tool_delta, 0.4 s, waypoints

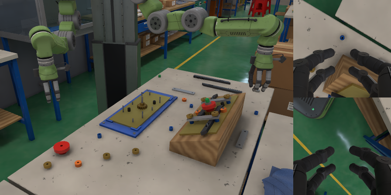R -398 498 983, 0 100 0, 43 0 -90, 26, tips 18 -21 146, 18 21 147, -18 21 147, -18 -21 147. L 476 459 1013, 0 100 0, -4 0 -100, 27, tips 18 21 146, 18 -21 146, -18 -20 146, -18 21 146. Base. Camera 598, 0 45 89, 100 0 0

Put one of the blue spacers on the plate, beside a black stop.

R499500500t500500500i500500500m500500500r500500500 L499501597500500500499t500500500i500500501m500499500r500500500 B500500500
